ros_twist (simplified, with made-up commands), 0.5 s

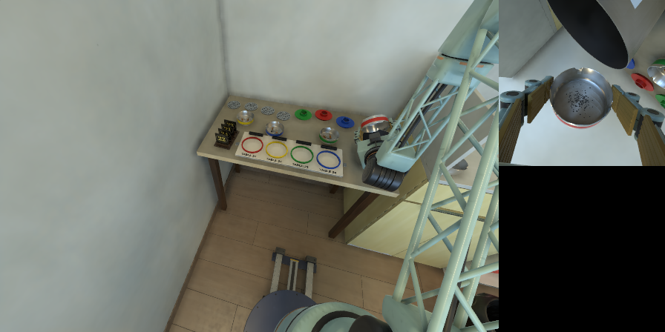R 819 -121 201, 96 -16 -22, 0 81 -59, 99. Base. Camera 52 230 758, 60 16 -79, 26 -97 0

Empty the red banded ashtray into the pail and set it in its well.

twist: {linear: {x: -0.031, y: 0.263, z: -0.054}, angular: {x: -1.18, y: 0.33, z: 0.68}}
gripper: {position: 0.088}
cmd_vel: {linear: {x: 0.000, y: 0.000}, angular: {z: 0.000}}
